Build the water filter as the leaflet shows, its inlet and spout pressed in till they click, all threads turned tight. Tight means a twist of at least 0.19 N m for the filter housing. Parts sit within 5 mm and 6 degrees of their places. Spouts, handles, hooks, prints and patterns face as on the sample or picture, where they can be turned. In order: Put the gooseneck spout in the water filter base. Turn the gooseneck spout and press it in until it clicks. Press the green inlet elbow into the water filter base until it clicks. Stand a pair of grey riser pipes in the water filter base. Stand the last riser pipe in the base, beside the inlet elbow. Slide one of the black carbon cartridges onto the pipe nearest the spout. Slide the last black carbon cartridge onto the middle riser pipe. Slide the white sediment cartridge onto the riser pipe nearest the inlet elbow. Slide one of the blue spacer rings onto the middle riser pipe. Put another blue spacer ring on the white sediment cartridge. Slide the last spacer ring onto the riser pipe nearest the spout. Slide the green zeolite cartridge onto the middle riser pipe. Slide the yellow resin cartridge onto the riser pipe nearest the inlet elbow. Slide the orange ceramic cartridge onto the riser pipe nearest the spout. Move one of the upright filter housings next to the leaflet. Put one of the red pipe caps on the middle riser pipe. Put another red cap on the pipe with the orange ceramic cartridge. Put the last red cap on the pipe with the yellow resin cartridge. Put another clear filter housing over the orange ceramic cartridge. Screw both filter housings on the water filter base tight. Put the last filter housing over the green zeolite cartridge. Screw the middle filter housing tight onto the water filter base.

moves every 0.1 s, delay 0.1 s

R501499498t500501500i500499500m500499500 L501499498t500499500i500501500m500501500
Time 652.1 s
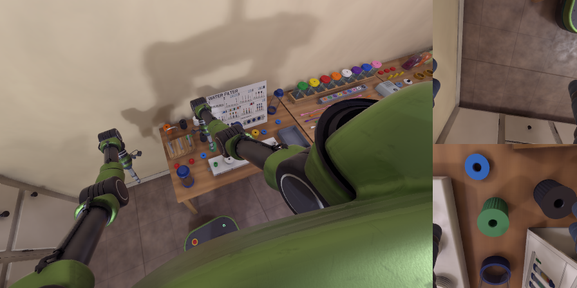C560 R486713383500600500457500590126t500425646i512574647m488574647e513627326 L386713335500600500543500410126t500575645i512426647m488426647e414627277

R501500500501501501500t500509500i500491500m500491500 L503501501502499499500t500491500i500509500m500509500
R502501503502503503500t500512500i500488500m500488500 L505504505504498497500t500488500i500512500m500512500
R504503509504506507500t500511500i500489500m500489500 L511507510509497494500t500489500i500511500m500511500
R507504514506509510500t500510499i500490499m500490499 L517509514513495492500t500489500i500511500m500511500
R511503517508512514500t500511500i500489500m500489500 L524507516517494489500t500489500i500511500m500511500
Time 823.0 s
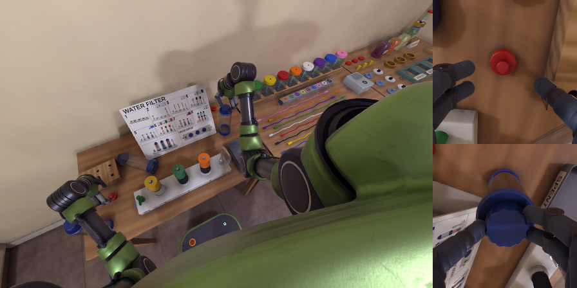C559 R512654393501600498578498438036t500474645i512527646m488527646e536643311 L372689297499600500455500590054t500536645i512465647m488464646e440654222

R501478502500499500500t500498500i500503500m500503500 L500530499t500496500i500504500m500505500
R504470516500496498500t500497499i500503499m500503499 L500529499t500495500i500504500
R508469533499492496500t500491500i500508500m500508500 L500524499t500498500i500502500
R510479551498489495500t500483500i500515500m500516500 L500516499t500494499i500505499m500505500
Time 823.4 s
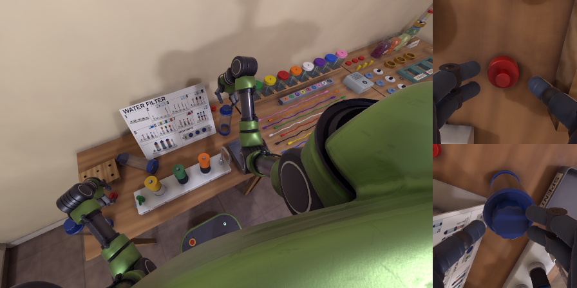C559 R513646397503600498580496441044t500470645i512531646m488531646e535639317 L372698297500600500455500590045t500531645i512469647m488468646e441654221

R510492562498488496500t500479500i500520500m500520500 Lt500501500i500501500m500501500
R505512563499490498500t500484500m500515500
R498529557 Li500498500
R488545545501497501500 Li500499500
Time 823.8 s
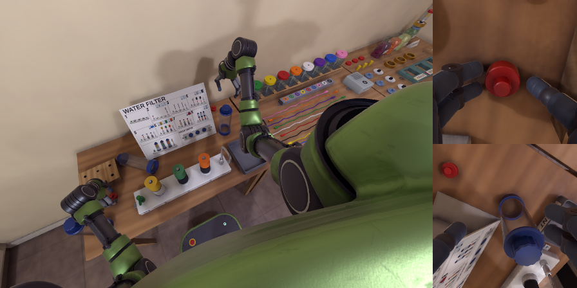C559 R515647416507600496586492450082t500450645i512549646m488549646e535627332 L372700297499600500455500590044t500532645i512470647m488470646e441654220

R481556533502499502500
R475563524503501503500
R473566519503503504500
R473566515503504504500
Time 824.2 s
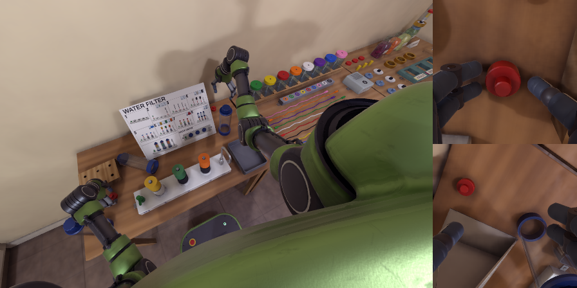C559 R509666426504600497586495450084t500449645i512550646m488550646e533624335 L372700297499600500455500590045t500532645i512469647m488470646e441654220

R475563512503504504500
R481555508503504503500
R487543505503504502500
R493527502
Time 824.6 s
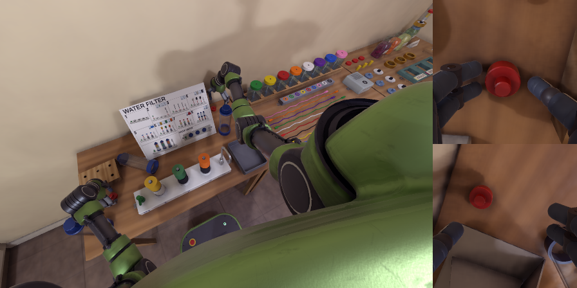C559 R502684430501600499584499446084t500449645i512550646m488550646e531623336 L372700296499600500455500590045t500532645i512469647m488470646e441654220

hold
hold
hold
hold
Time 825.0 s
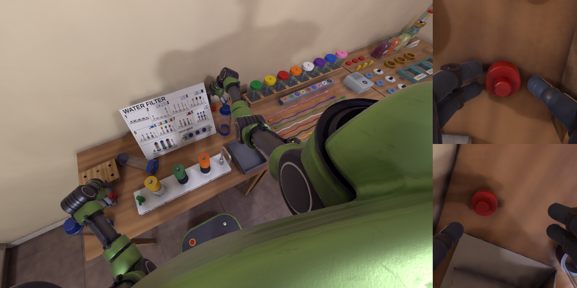C559 R501687431500600500584500445084t500449645i512550646m488550646e530623336 L372700297499600500455500590045t500532645i512469647m488470646e441654220

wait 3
R500499499
hold
hold
R505499501t500496500i500503500m500504500 L500500499500500499500t500496500i500504500m500504500
R508499502500501501500t500488500i500512500m500512500 Li500505500
R509499501 Lt500496500m500504500
R506499500t500492500 L500500499t500496500i500505500m500504500
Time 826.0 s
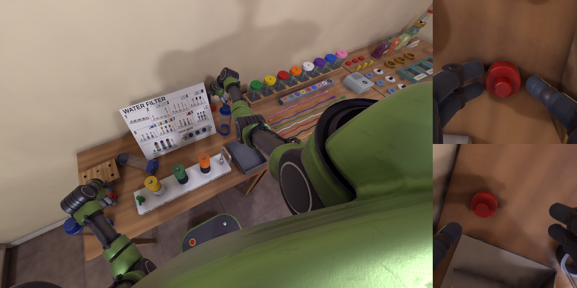C559 R503687431500600500583500445097t500442645i512556647m488557647e531622336 L372700296500600500455500590039t500529645i512473646m488473646e441654220

Ri500503500 Lt500496500i500505500m500504500
Lt500496500i500505500m500504500
Lt500496500i500505500m500504500
L501498499t500501500i500505500m500504500
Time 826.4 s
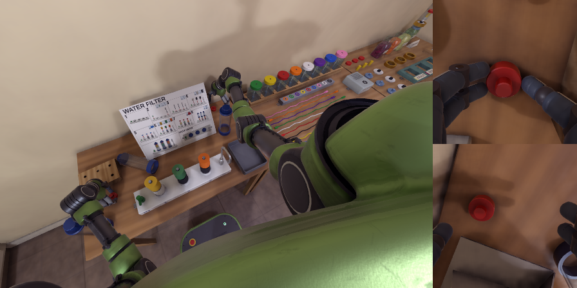C559 R504687431499600500583501444108t500437645i512562646m488562647e531622336 L372701296500600500455500590031t500525645i512477647m488476646e441654220

L502489500500501500500t500499500i500501500m500500501
L505477502500503500500t500493498i500504498m500504499
L513461507500507500500t500486495i500508497m500507497
L523450513500512500500t500483494i500512496m500512496
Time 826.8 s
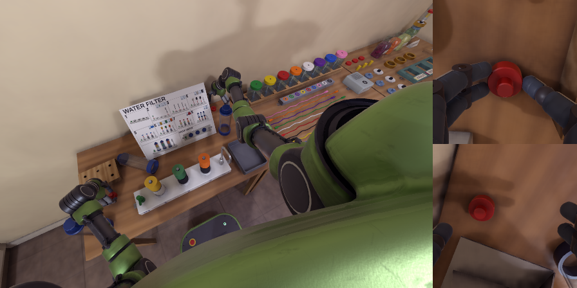C559 R504687431499600500583501444108t500437645i512562646m488562647e532622336 L373697297500600500457500590029t500524645i512479646m488478647e441654220

L534444517500516500500t500485495
L543444519500518500500i500513496m500513496
L549446519500519499500
L552448519500520499500
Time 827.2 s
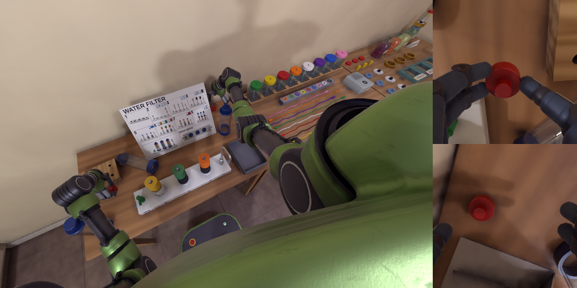C559 R504687431499600500583501444108t500437645i512562646m488562647e532622336 L383680302500600500472500596027t500522644i512479646m488478646e439654222

L554449519500521499500
L556450519500521499500
L558452518500521499500
L560454517500521499500
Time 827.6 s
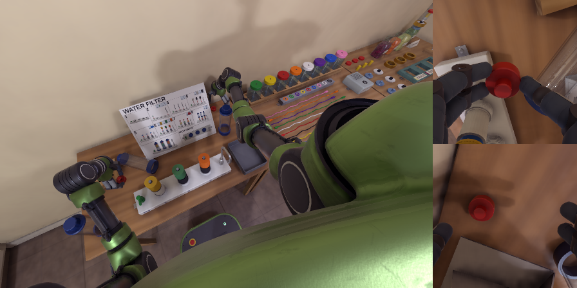C559 R504687431499600500583501444108t500437645i512562646m488562647e531622336 L400664308500600500494500600027t500522644i512479646m488478646e438653227

L562458515500522499500
L564461512500522499500
L568467509500523499500
L571472506500523499500
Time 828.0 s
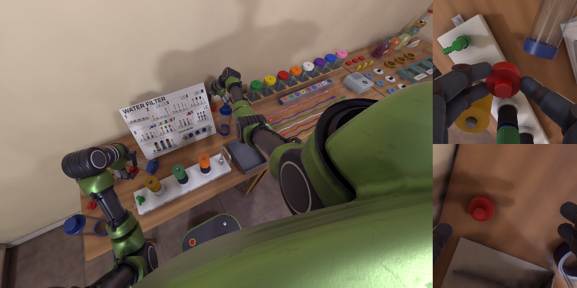C559 R504687431499600500583501444108t500437645i512562646m488562647e531622336 L419651313500600500517500599027t500522644i512479646m488478646e437652235

L573479503500523499500
L574485501500524499500
L571494499500524499500
L565503498500524499500
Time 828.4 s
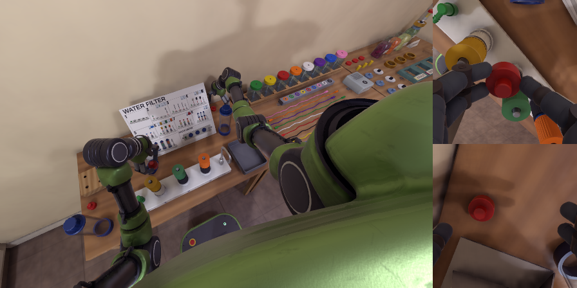C559 R504687431499600500583501444108t500437645i512562646m488562647e531622336 L442645314500600500541500591027t500522644i512479646m488478646e441652239

L551512498500520499500
L535517498500516499500
L519514498
L508508498500505499500
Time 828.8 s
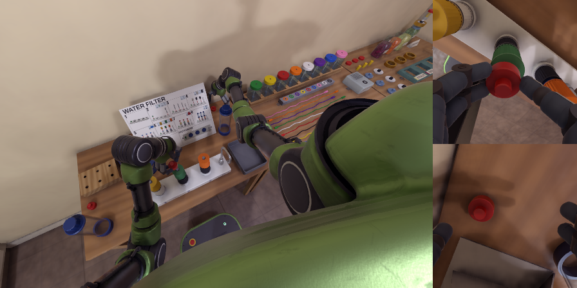C559 R504687431499600500583501444108t500437645i512562646m488562647e531622336 L458648313500600500560501580027t500522644i512479646m488478646e443652237

hold
hold
hold
hold
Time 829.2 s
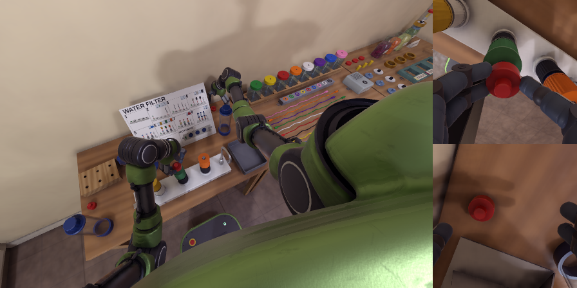C559 R504687431499600500583501444108t500437645i512562646m488562647e531622336 L459649313500600499562500578027t500522644i512479646m488478646e443652236

hold
L499500498
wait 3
R499506498 L499504499499500500500t500484495i500515495m500516495
R499515498500499499500 L499509499497500500500t500475490i500522492m500522492
R498525498 L499512499t500474489i500522491m500523491
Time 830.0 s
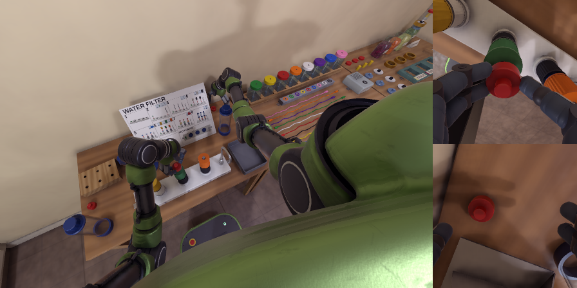C559 R504689431500600500583500445108t500437645i512562646m488562647e531622336 L459650313500600498562501578026t500522644i512480646m488478646e443652236

R499529498 L499513499i500522491
R499528498 L499513498
R500523498500500500500 L499513498
R500514498 L499514498
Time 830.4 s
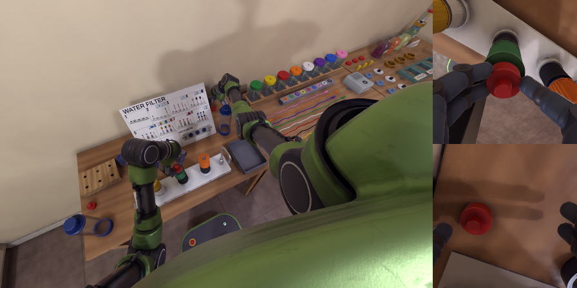C559 R503698431500600500584500445108t500437645i512562647m488562647e531619339 L459654313500600497562502578025t500522644i512480646m488479646e443653234

L499516498
hold
hold
L499503498t500473488m500522492
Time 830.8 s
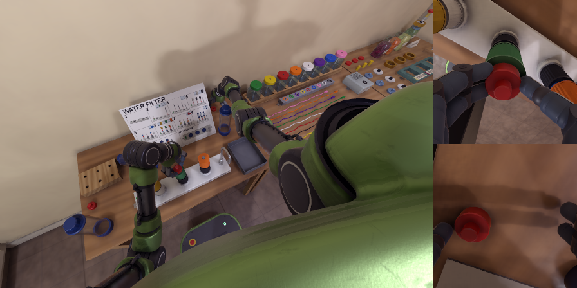C559 R503700432500600500584500445108t500437645i512562647m488562647e530617341 L458656314500600498562502578025t500522644i512480646m488478646e443653233

L499498498499500501500
L499497498
hold
hold
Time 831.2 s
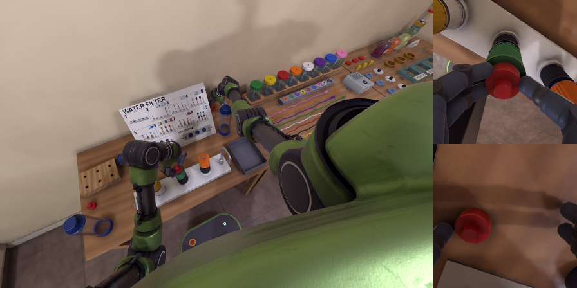C560 R503700431500600500584500445108t500437645i512562647m488562647e530617340 L458655313500600497562503578025t500521644i512480646m488478646e443653233

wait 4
R499498498
hold
R499498497
hold
hold
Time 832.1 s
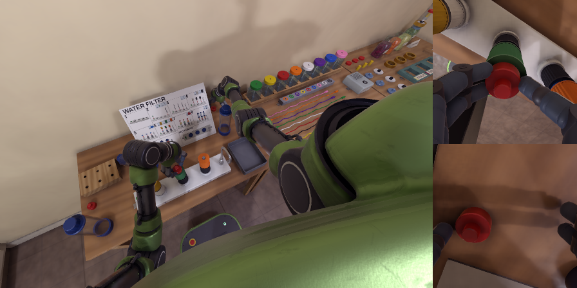C559 R503700431500600500584500445108t500437645i512562647m488562647e530618340 L458655313500600497562503578025t500521644i512480646m488478646e443653233

hold
hold
R501499499t500505500i500495500m500495500 Lt500486495i500511496m500512496
R501500499 L500500499t500501500i500501500m500501500
R501500499t500505500i500495500m500495500 Lt500501500i500499500m500499500
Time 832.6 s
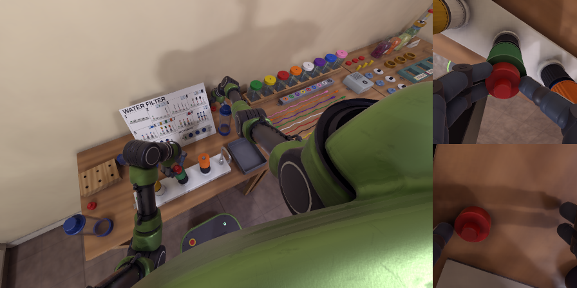C559 R503700431500600500584500445101t500440645i512559646m488559646e530618340 L458655313500600497562503578027t500522644i512479646m488477646e443653233

Rt500506500i500495500m500495500 L500498499t500502500i500498500m500497500
Rt500506500i500495500m500495500 L500490499t500503500i500497500m500496500
Rt500506500i500495500m500495500 L497479499t500507501i500492500m500493500
R500499498t500506500i500494500m500495500 L487469503502502499500t500508501i500491500
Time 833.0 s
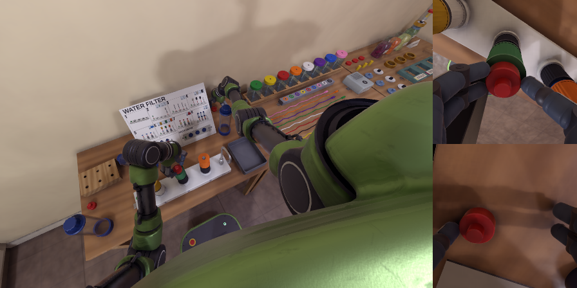C559 R503700431500600500584500445090t500447645i512553646m488553646e531617340 L458653313500600497562503578035t500526644i512475647m488473647e443652235

Rt500506500i500494500m500494500 L473466508503504499500t500505501i500493500
Rt500506500i500494500m500495500 L456477514503506499500i500497500
Rt500506500i500495500m500495500 L443492517503506500500
Rt500506500i500495500m500495500 L435507519501506500500
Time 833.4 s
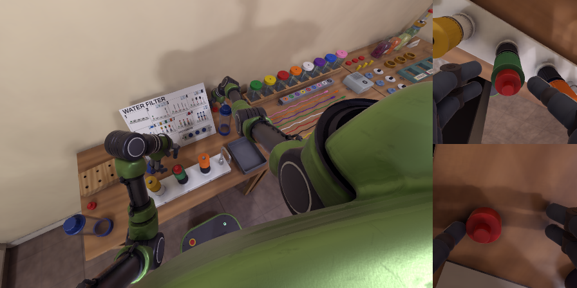C559 R503701431500600500584500445077t500453645i512547646m488548646e530617340 L448645317501600500566500575045t500531645i512469647m488469647e440651243

Rt500505500i500495500m500495500 L433516519500506500500t500501500
Rt500505500i500495500m500495500 L433521518500506500500
Rt500505500i500495500m500495500 L433523518500506501500
Rt500505500i500495500m500495500 L433524517500506501500
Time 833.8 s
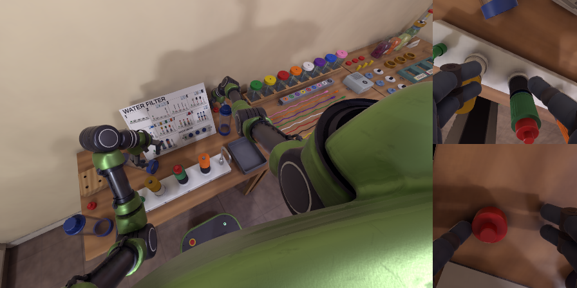C560 R504701431500600500584500445065t500459645i512542646m488542646e531617340 L427651324501600499571500571046t500532645i512469647m488469647e434649247

Rt500505500i500495500m500495500 L433525517500506501500
Rt500505500i500495500m500495500 L434526516499506500500
Rt500505500i500495500m500495500 L434526516500506500500
Rt500505500i500495500m500495500 L434525516500506500500
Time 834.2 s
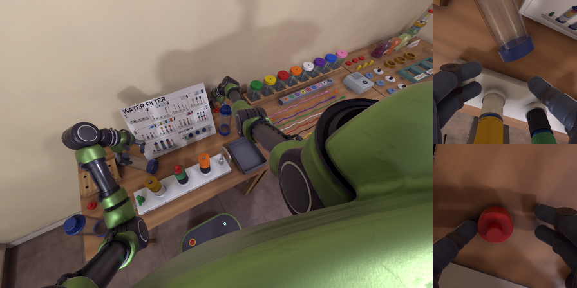C560 R504701431500600500584500445054t500465645i512536646m488537646e531617340 L406659330501600498575501566046t500532645i512469647m488469647e426646252

Rt500505500i500495500m500495500 L434525516500506500500
Rt500505500i500495500m500495500 L434525516500506501500
Rt500505500i500495500m500495500 L434525515500506501500
Rt500505500i500495500m500495500 L434525514501506501500
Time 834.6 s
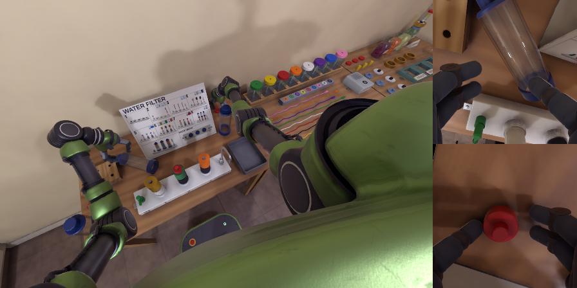C560 R504701431500600500584500445043t500470645i512531646m488531646e531618340 L386668336501600498580501561046t500532645i512469647m488469647e416641258

Rt500505500i500495500m500495500 L434525514501506500500
Rt500505500i500495500m500495500 L436525513502506500500
Rt500505500i500495500m500495500 L440523512502506501500
Rt500505500i500495500m500495500 L451519509
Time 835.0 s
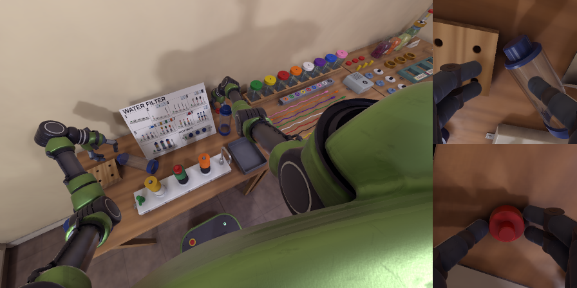C560 R504701431500600500584500445032t500476645i512525646m488526646e531618340 L366676341501600499583500555046t500532645i512469647m488469647e404632265

Rt500505500i500495500m500495500 L463514506502503502500
Rt500502499i500498499m500498499 L478508503
R501497498t500508497i500494498m500494498 L489503501501501501500
R501488498t500514495i500490497m500489497
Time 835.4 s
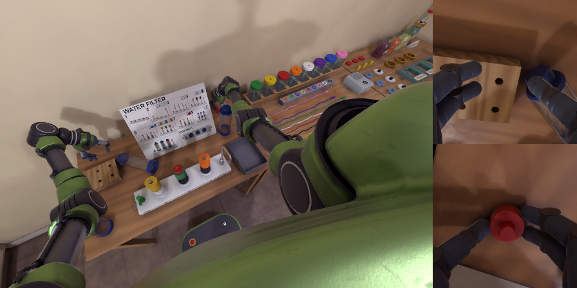C560 R504701431500600500584500445029t500477645i512523646m488524646e531618340 L356680343500600500585500553046t500532645i512469647m488469647e399626268

R501474498t500516494i500488497m500488497
R501456497500499500500m500487496
R501441494500498500500i500488496
R502431492i500487496
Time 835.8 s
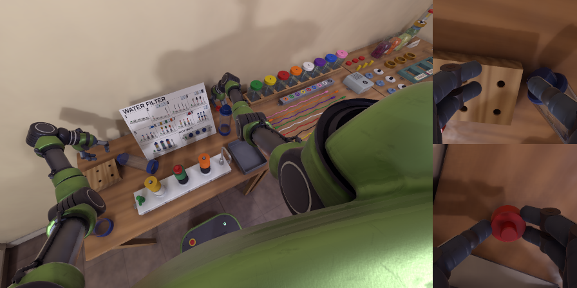C560 R504690431500600500584500446027t500479645i512523646m488524646e532622336 L356680343500600500585500553046t500532645i512469647m488469647e398626268

R503426489500498500500
R503424487
R503424484
R502425482499499500500
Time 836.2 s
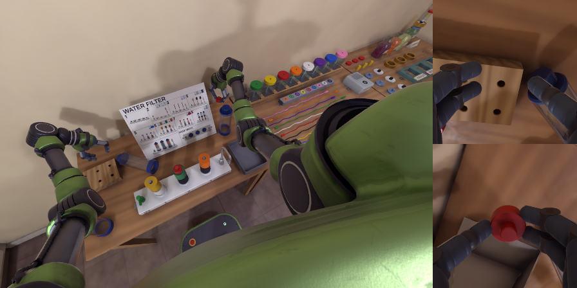C560 R504667428500600501585500447027t500479645i512523646m488524646e532625333 L356680343500600500585500553046t500532645i512469647m488469647e398626268

R501427478
R499431471499499500500
R496437466499499501500
R494450466499499502500
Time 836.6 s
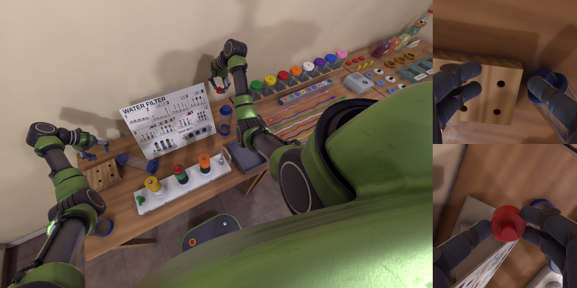C560 R504645420500600500585500448027t500479645i512523646m488524646e532626333 L356680343500600500585500553046t500532645i512469647m488469647e398626268

R494463471499499502500
R496478480
hold
hold
